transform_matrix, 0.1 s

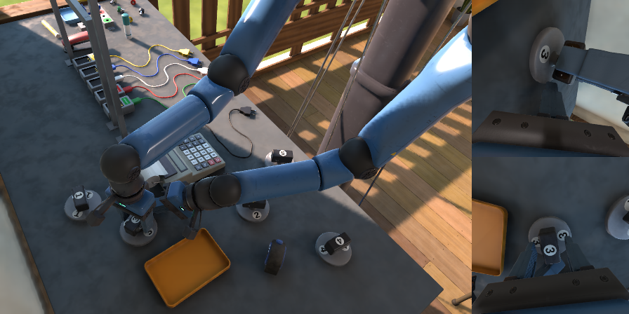R 653 -102 918, 0 0 -100, 40 -92 0, 53. L 608 -126 896, 60 -59 -53, 37 -38 85, 0. Base. Camera 782 315 1678, -46 -43 -78, -76 64 9
right matrix: 0.917 0.398 -0.002 0.653 0.398 -0.917 -0.002 -0.102 -0.003 0.001 -1.000 0.918; gripper: 0.053
left matrix: 0.706 0.369 0.605 0.608 0.708 -0.382 -0.594 -0.126 0.012 0.847 -0.531 0.896; gripper: 0.000
base: 0.000 0.000 0.000

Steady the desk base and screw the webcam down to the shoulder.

right matrix: 0.918 0.398 -0.002 0.655 0.398 -0.918 -0.002 -0.102 -0.003 0.001 -1.000 0.917; gripper: 0.057
left matrix: 0.709 0.388 0.589 0.607 0.706 -0.392 -0.590 -0.127 0.002 0.834 -0.552 0.884; gripper: 0.001
